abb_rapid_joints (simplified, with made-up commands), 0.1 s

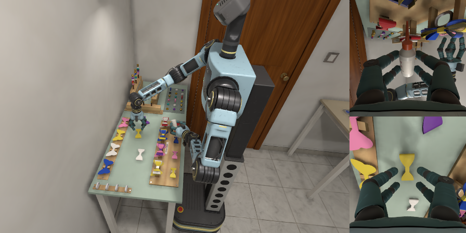R joints 42 15 -65 61 -134 76 31, 491 -108 68, -1 1 -100, -98 -18 1, 37, tips 18 -27 131, 19 26 131, -19 26 131, -19 -26 131. L joints 6 31 -86 100 -83 -26 10, 248 -94 129, 53 -79 -31, 83 55 0, 27, tips 19 21 131, 19 -23 131, -19 -22 131, -19 21 131. Torso joints 889. Base. Camera 223 795 963, 3 -76 -65, -99 -9 7
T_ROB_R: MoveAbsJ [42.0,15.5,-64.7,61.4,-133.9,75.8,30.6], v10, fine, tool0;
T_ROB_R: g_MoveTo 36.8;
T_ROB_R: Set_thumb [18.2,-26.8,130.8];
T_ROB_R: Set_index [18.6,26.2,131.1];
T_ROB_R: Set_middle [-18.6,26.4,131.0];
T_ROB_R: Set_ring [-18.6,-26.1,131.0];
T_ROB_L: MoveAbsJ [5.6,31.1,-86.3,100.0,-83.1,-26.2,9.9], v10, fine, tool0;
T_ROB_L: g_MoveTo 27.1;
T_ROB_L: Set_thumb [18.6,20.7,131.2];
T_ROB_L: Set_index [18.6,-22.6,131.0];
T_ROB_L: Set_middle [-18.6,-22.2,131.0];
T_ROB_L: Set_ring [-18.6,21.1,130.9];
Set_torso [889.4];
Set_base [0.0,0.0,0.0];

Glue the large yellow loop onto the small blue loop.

T_ROB_R: MoveAbsJ [41.6,13.6,-65.4,56.8,-134.7,72.2,29.0], v200, fine, tool0;
T_ROB_R: g_MoveTo 36.9;
T_ROB_R: Set_thumb [18.2,-26.9,130.8];
T_ROB_R: Set_index [18.6,25.8,131.1];
T_ROB_R: Set_middle [-18.6,26.3,130.9];
T_ROB_R: Set_ring [-18.6,-26.2,131.0];
T_ROB_L: MoveAbsJ [5.6,31.1,-86.3,100.0,-82.8,-26.1,9.7], v10, fine, tool0;
T_ROB_L: g_MoveTo 12.5;
T_ROB_L: Set_thumb [18.6,16.6,130.2];
T_ROB_L: Set_index [20.6,-15.6,129.0];
T_ROB_L: Set_middle [-18.6,-15.7,129.5];
T_ROB_L: Set_ring [-18.6,14.2,129.0];
